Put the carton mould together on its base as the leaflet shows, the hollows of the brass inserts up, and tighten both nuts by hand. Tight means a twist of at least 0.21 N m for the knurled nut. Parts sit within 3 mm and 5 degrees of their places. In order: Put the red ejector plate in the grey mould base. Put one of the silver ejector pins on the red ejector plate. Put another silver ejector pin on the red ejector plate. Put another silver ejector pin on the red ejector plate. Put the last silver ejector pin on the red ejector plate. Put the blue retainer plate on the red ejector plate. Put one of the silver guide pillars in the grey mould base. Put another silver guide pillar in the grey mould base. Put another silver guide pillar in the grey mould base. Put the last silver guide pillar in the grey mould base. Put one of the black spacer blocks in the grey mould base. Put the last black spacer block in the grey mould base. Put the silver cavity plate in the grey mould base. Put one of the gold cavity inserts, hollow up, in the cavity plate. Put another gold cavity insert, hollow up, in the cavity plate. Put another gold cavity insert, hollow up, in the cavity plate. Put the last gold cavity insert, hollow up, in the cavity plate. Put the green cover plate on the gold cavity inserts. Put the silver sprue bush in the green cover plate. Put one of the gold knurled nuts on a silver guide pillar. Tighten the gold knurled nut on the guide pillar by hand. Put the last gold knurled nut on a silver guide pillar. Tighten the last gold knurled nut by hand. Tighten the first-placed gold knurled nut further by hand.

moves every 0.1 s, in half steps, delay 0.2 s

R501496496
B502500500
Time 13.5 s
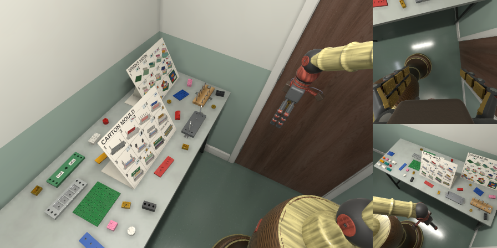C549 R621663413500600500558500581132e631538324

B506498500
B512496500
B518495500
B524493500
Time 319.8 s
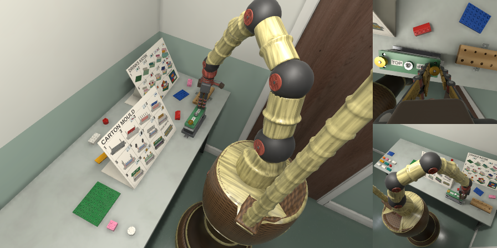C549 R547720483500600500534500594027e566567422

R499496498500610502500
R499496498500610500500
R499496498500610500500
R499496498500610502500
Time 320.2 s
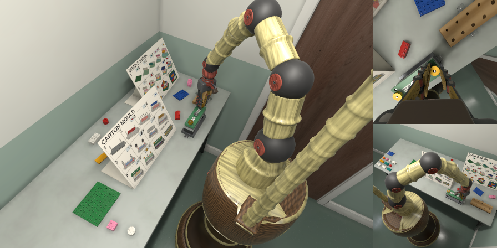C549 R547720483500600500592500539027e566567423

R499496498500610502500
R499496498500610500500
R499496498502612500500
R499496498502612500500
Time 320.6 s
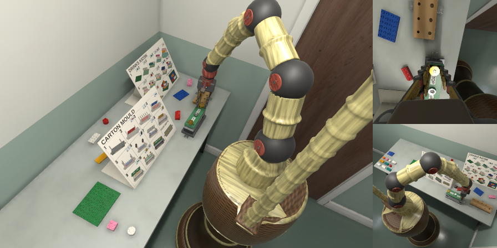C549 R547720482500600500592500460027e566567423

R498496500500610500500
R498496500500610502500
R498496500502610500500
R500496500502610500500
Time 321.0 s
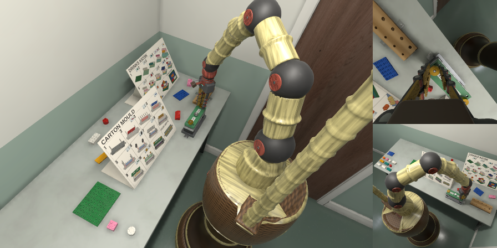C549 R547720482501600500533500405027e566567423

R500496500502610500510
R500496498502610500500
R500496498502604500500
R500496498502566500500
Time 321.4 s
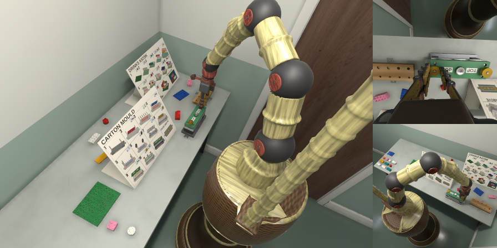C549 R547720482500600500445500417027e566567423

R500496498500524500500
hold
hold
hold
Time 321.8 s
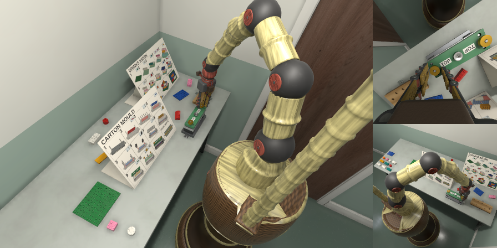C549 R547720483500600500417500445037e566567423

hold
R501496496502454500500
R500496498500408500500
R500496498500390500500
R500496498500390500500
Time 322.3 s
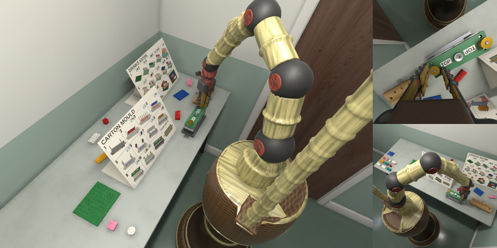C549 R547720483500600500424500435037e566567423

R501496496500390500500
R501496496500390500500
R500496498500390500500
R500496498500390500500
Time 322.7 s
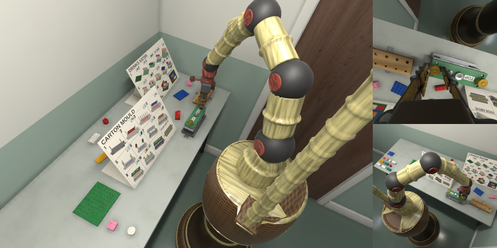C549 R547720483500600500496500400037e566567423

R500496498500390500500
R501498496500390500500
R501498496500390500500
R500496498500390500500
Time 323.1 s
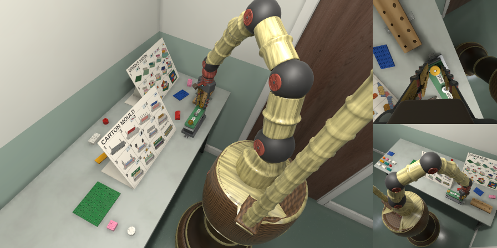C549 R547720483500600500570500429037e566567423

R500496498500390500500
R500496498500390500500
R501496496500390500500
R500496498500390500500
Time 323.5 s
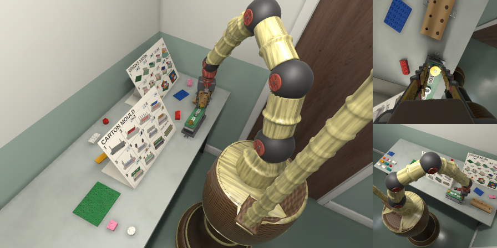C549 R547720483500600500600500503037e566567423

R500496498500390500500
R500496498500390500500
R500496498502390500500
R501498496502390500500
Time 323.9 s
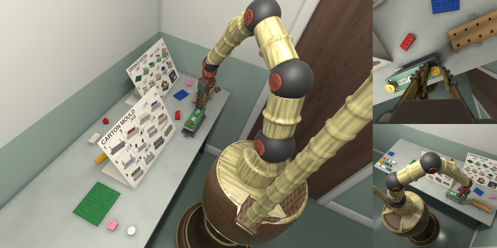C549 R547720483500600500566500575037e566567423

R501498496500390500500
R500496498500390500500
R500496498500390500500
R501496496500390500500
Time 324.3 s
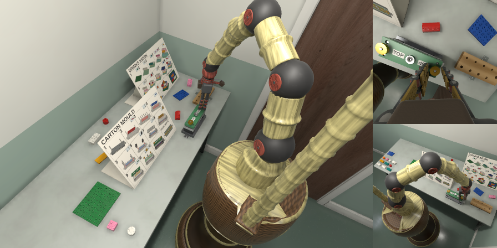C549 R547720482500600500490500599037e566567423

R499496496500390500500
R499496498502390500463
R500496498502390500500
R501496496500398500500
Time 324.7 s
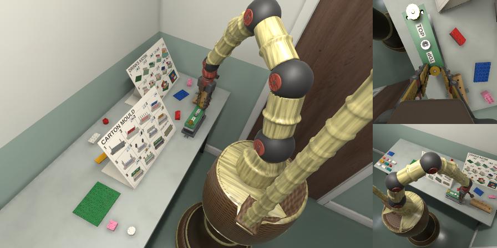C549 R547720482500600500420500561037e566567423

R500496498500436500500
hold
hold
R501496496500508500500
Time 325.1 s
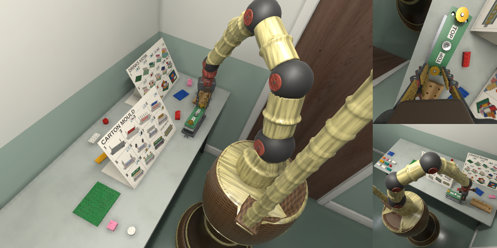C549 R547720483500600500400500497035e566567423

R501498496500546500500
R501498496500586500500
R501498496500606500500
R501498496500610500500
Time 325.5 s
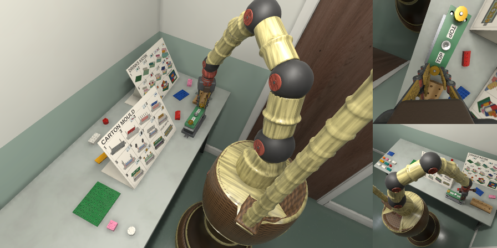C549 R547720483500600500400500509028e566567423

R501498496500610500500
R501496496500610500500
R501496496500610500500
R499496496500610500500
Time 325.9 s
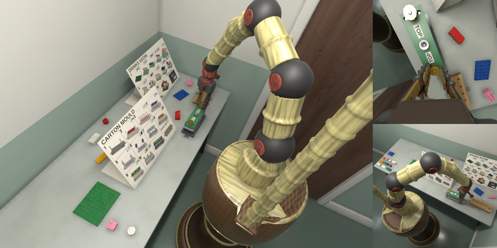C549 R547720483500600500437500578027e566567423

R499496496500610500500
R499498496500610500500
R499498496500610502500
R499498496500610502500
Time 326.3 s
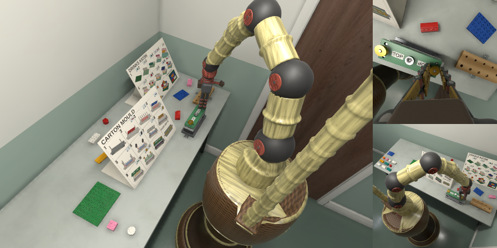C549 R547720483500600500514500599027e566567423

R499498496500610500500
R499498498500612500500
R499498498500612500500
R499496498500610500500
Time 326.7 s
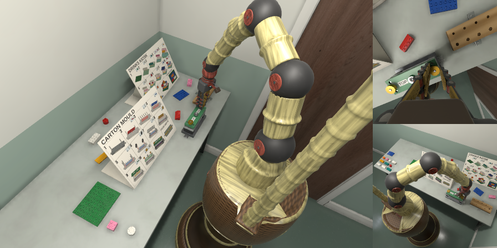C549 R547720483500600500582500557027e566567423

R499496498500610500500
R499496498502610500500
R499496498502610500500
R499496498500610502500
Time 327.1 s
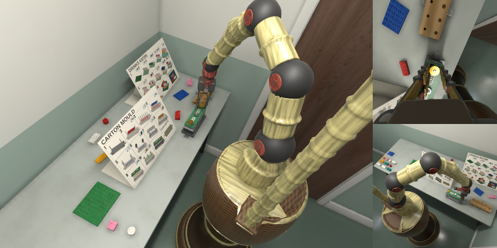C549 R547720482500600500598500479027e566567423

R499496498500610502500
R498498500502610500500
R498498500502610500500
R498498500500610500500
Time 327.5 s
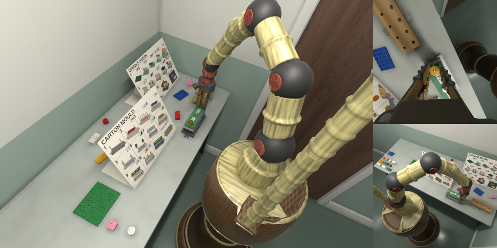C549 R547720482500600500542500409027e566567423

R500496500502610500500
R500496498502610500510
R500496498502610500500
R500496498502604500500
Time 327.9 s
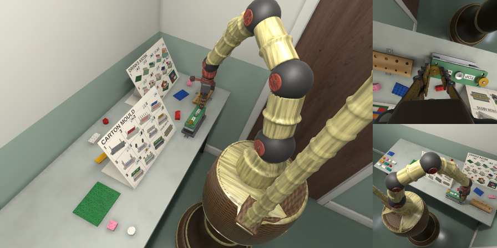C549 R547720482500600500472500404027e566567423

R500496498500566500500
R500498498500524500500
hold
hold
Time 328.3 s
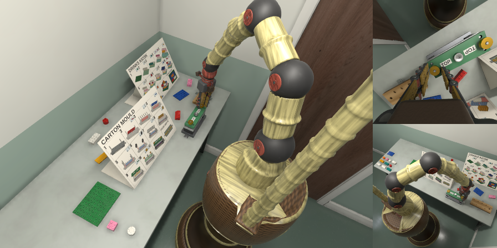C549 R547720482500600500417500445037e566567423

hold
hold
R501496496500454500500
R501496496500408500500
R500496498500390500500
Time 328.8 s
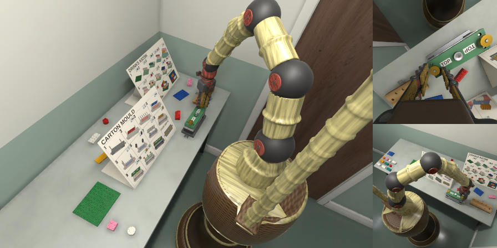C549 R547721483500600500417500445037e566567423

R500496498500390500500
R500496498500390500500
R501496496500390500500
R501496496500390500500
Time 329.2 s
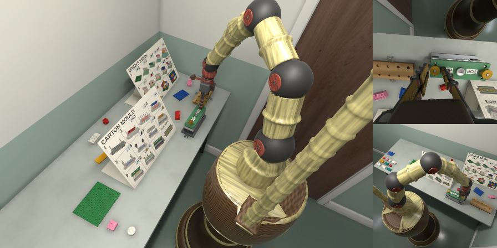C549 R547721483500600500476500403037e566567423

R500496498500390500500
R500496498500390500500
R500496498500390500500
R500498498500390500500
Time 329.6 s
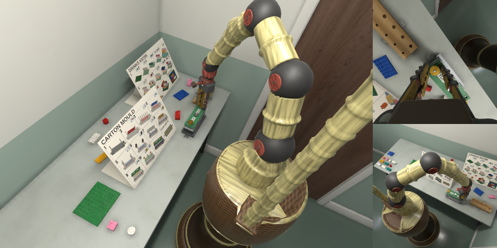C549 R547720482500600500554500416037e566567423

R500498498500390500500
R501496496500390500500
R501496496500390500500
R500496498500390500500
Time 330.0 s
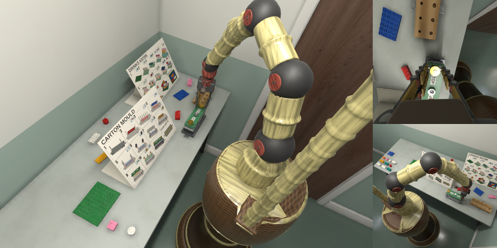C549 R547721483500600500600500493037e566567423

R500496498500390500500
R500496498500390500500
R501496496500390500500
R501498496500390500500
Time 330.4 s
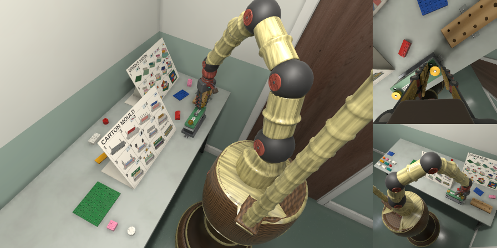C549 R547720483500600500580500560037e566567423

R500496498500390500500
R500496498500390500500
R500496498502390500500
R501498496502390500500
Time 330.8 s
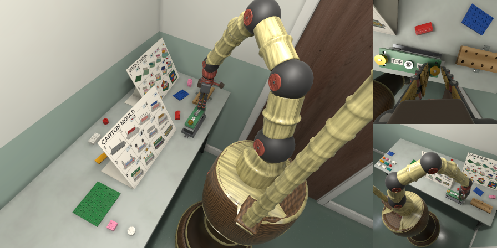C549 R547721482500600500511500599037e566567423

R499496496500390500500
R499496498500390500500
R500496498500390500463
R500498498500390500500
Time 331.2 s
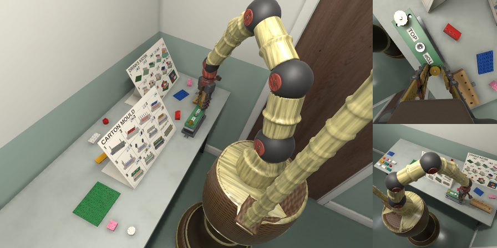C549 R547721482500600500435500576037e566567423

R500496498500398500500
R501496496500436500500
R501496496502476500500
hold
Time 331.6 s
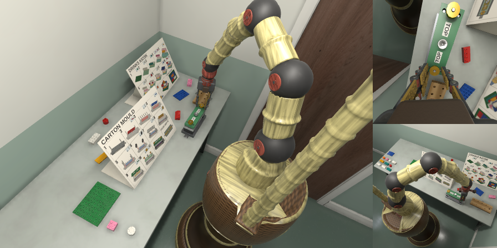C549 R547721483500600500400500506036e566567423

R500496498500508500500
R500496498500544500500
R500496498500582500500
R500496498500600500500
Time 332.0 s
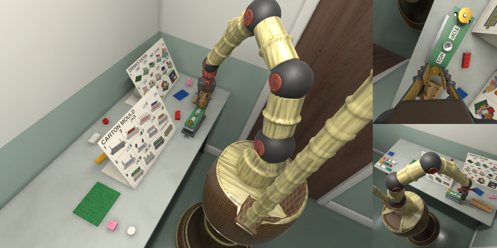C549 R547721483500600500400500497028e566567423

R500496498500602500500
R501496496500602500500
R501496496500602500500
R501496496500604500500
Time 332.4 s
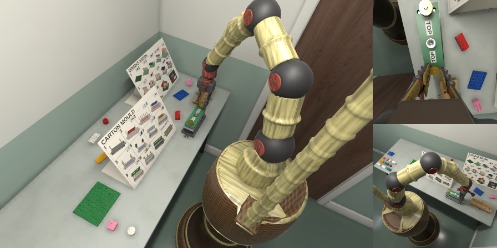C549 R547721483500600500420500560027e566567423

R501496496500604500500
R501496496500602500500
R499496496500602500500
R499496496500604500500
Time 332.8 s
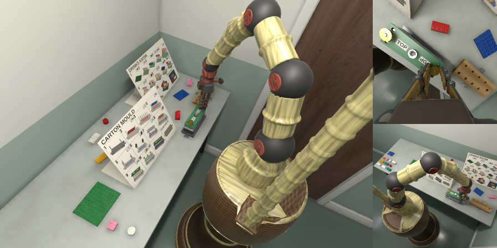C549 R547721483500600500484500599027e566567423

R499496496500604500500
R499496496500602500500
R499496496500602500500
R499496496502604500500
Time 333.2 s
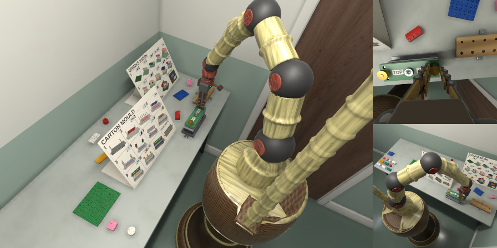C549 R547721483500600500557500582027e566567423

R499496498502604500500
R499496498500602500500
R499496498500602500500
R499496498500604500500
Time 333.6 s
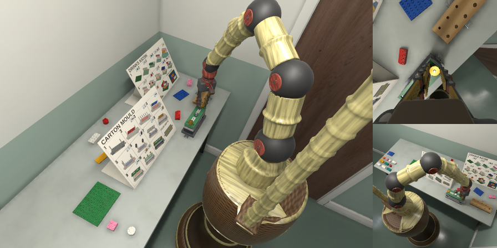C549 R547721483500600500598500520027e566567423

R499496498500604500500
R499496498502602500500
R499496498502602500500
R499496498500604500500
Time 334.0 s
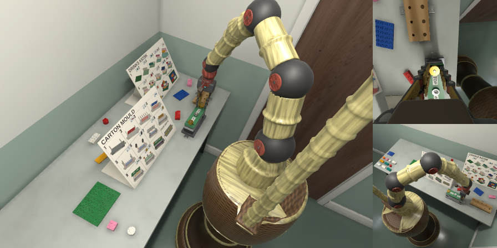C549 R547721482500600500584500446027e566567423

R498496500500606502500
R500496500501606502500
R502496499504598501500
R503496497502562499500
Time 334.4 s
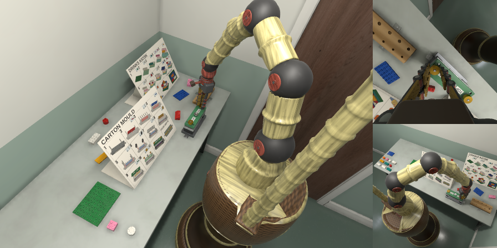C549 R547721482501600499524499403027e566567423

hold
R503496497
R503496497500504500500
hold
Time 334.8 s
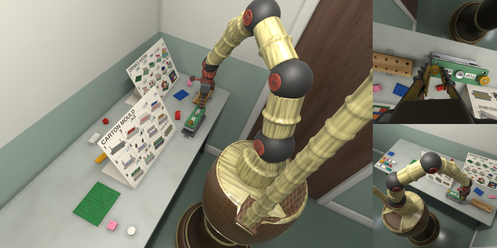C549 R547721483500600500480500402027e566567423

hold
R503496497500504500512
hold
hold
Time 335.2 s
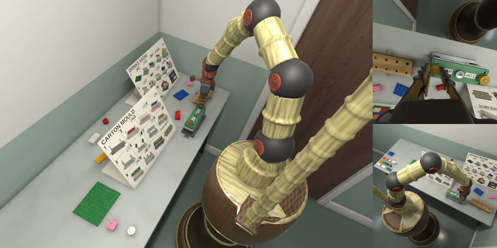C549 R547721483500600500479500402027e566567423

hold
hold
hold
hold
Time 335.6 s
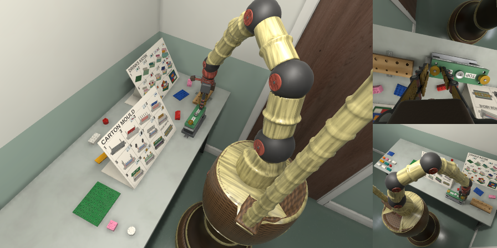C549 R547721483500600500477500403039e566567423

hold
hold
R501496496500456500500
R501496496500414500500
R500496498502398500500
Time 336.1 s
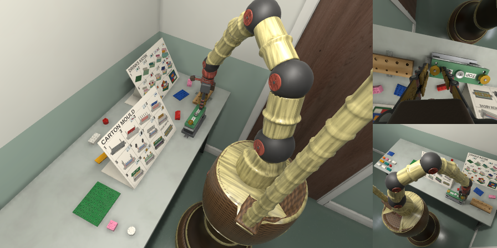C549 R547721483500600500477500403039e566567423

R500498498502398500500
R500498498500398500500
R500496498500398498500
R500496498500398500500
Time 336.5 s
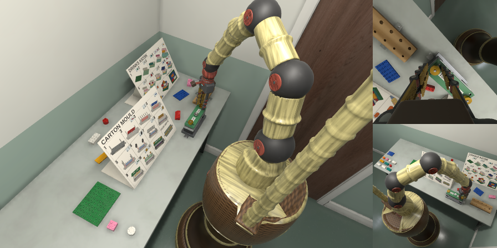C549 R547721482500600500553500415039e566567423

R501496496500398500500
R501496496500398500500
R500496498500398500500
R500496498500398500500
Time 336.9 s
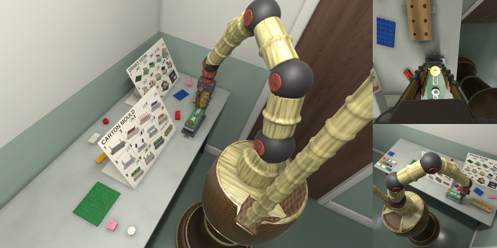C549 R547721483500600500594500466039e566567423

R500496498502398500500
R501496496502398500500
R501498496500398500500
R500498498500398500500
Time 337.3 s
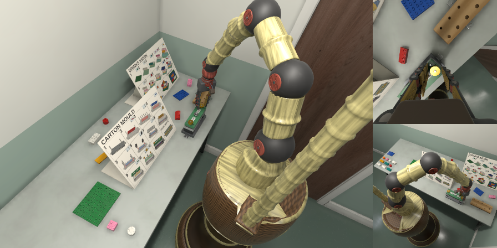C549 R547721483500600500592500540039e566567423

R500496498500398500500
R500496498500398500500
R500496498502398500500
R500496498502398500500
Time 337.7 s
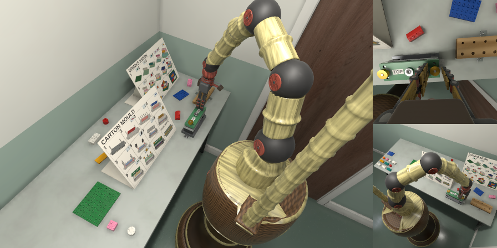C549 R547721483500600500539500592039e566567423

R501496496500406498500
R501496496500440498500
hold
hold
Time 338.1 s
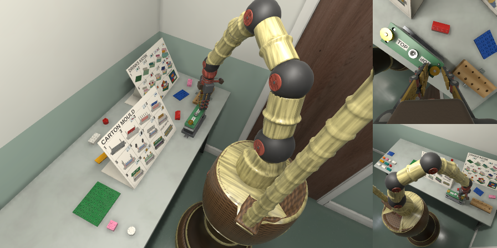C549 R547721483500600500466500594039e566567423

hold
R499482496500498500500
R496468491500496500500
R489466477502486500500
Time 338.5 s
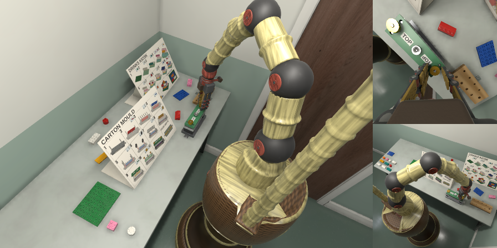C549 R547721482500600500457500591039e566567423

R482474463500474500500
R478482454500466500500
R477488451500464500500
R476492449500464500500
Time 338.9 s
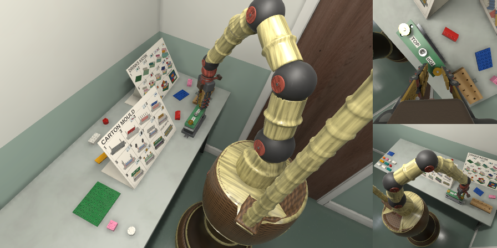C549 R545715478500600500448500585039e566563418

R476494447498466501500
R476496447498466501500
R476498447500464500500
R476498449500464500500
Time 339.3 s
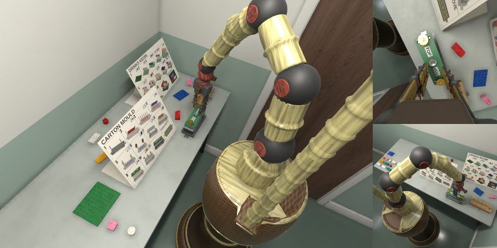C549 R540714468500600500427500569039e564559411

R476498449500464500500
R476502449500464500500
R477506451500468502500
R483510461498476501500
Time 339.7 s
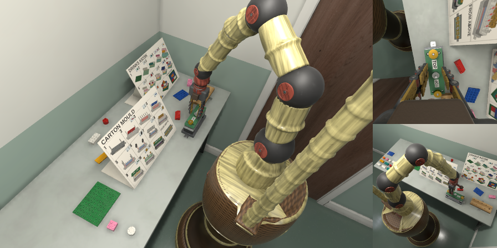C549 R534714457501600501412500547039e561557406

R490512475500482500500
R495522486
R499526496
R502518499498500501500
